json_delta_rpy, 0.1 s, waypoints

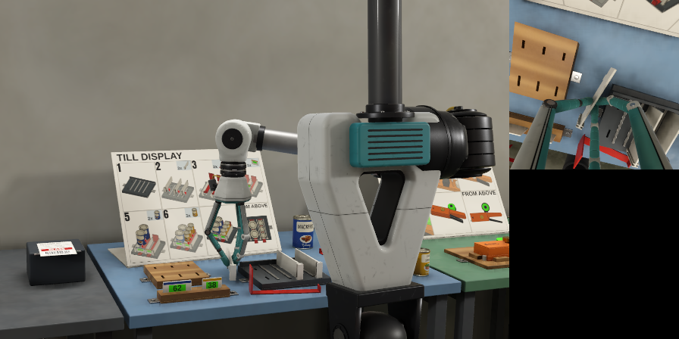R 559 -3 858, 0 0 -100, -32 -95 0, 0, tips 0 -8 198, 5 3 199, -3 3 199. Base. Camera -892 672 1298, 89 -44 -14, -45 -89 2

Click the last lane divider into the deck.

{"arm": {"position": {"x": 0.3, "y": 0.6, "z": -0.8}, "rotation": {"roll": -0.3, "pitch": 0.4, "yaw": 0.3}, "grip": 0.08, "thumb": {"thumb_x": 0.0, "thumb_y": 14.6, "thumb_z": -5.8}, "index": {"index_x": -18.8, "index_y": -11.4, "index_z": -9.3}, "middle": {"middle_x": 18.3, "middle_y": -11.9, "middle_z": -9.7}}, "base": {"forward": 0.0, "left": 0.3, "turn_left": 0.0}}
